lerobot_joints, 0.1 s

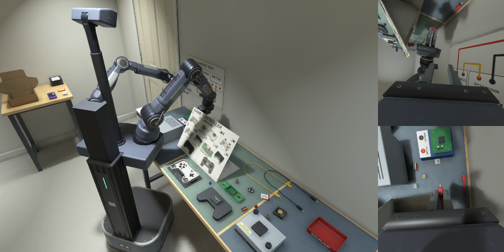R joints 43 27 8 102 -1 38 -89, 430 -410 144, 22 24 -94, 77 -64 2, 11. L joints -24 65 14 63 45 49 81, 500 -280 304, -17 -90 -41, 98 -19 0, 34. Torso joints 587. Base. Camera -895 -741 980, 79 26 -56, 30 -95 -2
{"right_j1.pos": 42.9, "right_j2.pos": 27.2, "right_j3.pos": 7.8, "right_j4.pos": 101.6, "right_j5.pos": -0.5, "right_j6.pos": 37.6, "right_j7.pos": -88.5, "right_grip.pos": 10, "left_j1.pos": -23.6, "left_j2.pos": 65.0, "left_j3.pos": 14.2, "left_j4.pos": 63.0, "left_j5.pos": 44.5, "left_j6.pos": 48.6, "left_j7.pos": 80.5, "left_grip.pos": 31, "t1.pos": 586.9, "forward.pos": 0.0, "left.pos": 0.0, "turn_left.pos": 0.0}

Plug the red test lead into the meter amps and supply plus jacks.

{"right_j1.pos": 44.5, "right_j2.pos": 20.0, "right_j3.pos": 8.5, "right_j4.pos": 99.4, "right_j5.pos": 0.9, "right_j6.pos": 46.3, "right_j7.pos": -89.1, "right_grip.pos": 0, "left_j1.pos": -23.5, "left_j2.pos": 65.7, "left_j3.pos": 14.4, "left_j4.pos": 63.1, "left_j5.pos": 44.7, "left_j6.pos": 48.1, "left_j7.pos": 79.9, "left_grip.pos": 31, "t1.pos": 586.9, "forward.pos": 0.1, "left.pos": 0.1, "turn_left.pos": 0.0}
